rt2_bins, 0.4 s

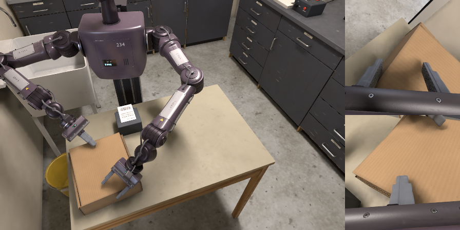R 466 -120 919, 44 66 -61, 78 -62 -11, 0. L 671 -29 889, 28 -70 -66, -59 -66 45, 70. Base. Camera 1094 165 1759, -67 7 -74, 11 99 0

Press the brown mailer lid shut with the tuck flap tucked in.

0 127 127 116 128 128 128 255 128 128 128 128 128 128 92 128 128 128
